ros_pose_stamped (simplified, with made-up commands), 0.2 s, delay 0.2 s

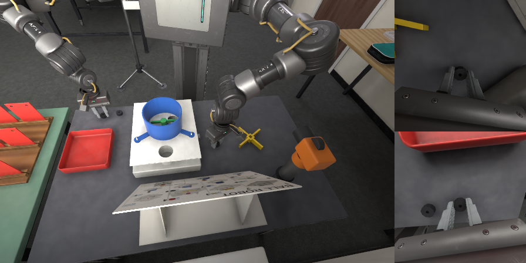R 431 -316 21, 0 -1 -100, 43 -90 0, 25. L 488 214 20, 0 0 -100, 74 -67 0, 26. Base. Camera 907 162 667, -58 -5 -81, -15 99 5
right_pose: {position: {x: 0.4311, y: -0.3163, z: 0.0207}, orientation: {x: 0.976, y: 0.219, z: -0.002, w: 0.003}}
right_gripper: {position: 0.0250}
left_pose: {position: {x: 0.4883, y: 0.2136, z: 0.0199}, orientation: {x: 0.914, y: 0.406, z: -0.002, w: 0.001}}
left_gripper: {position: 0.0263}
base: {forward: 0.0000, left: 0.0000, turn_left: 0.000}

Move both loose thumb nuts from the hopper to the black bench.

right_pose: {position: {x: 0.4312, y: -0.3163, z: 0.0205}, orientation: {x: 0.976, y: 0.219, z: -0.002, w: 0.003}}
right_gripper: {position: 0.0420}
left_pose: {position: {x: 0.4883, y: 0.2137, z: 0.0190}, orientation: {x: 0.914, y: 0.406, z: -0.002, w: 0.001}}
left_gripper: {position: 0.0423}
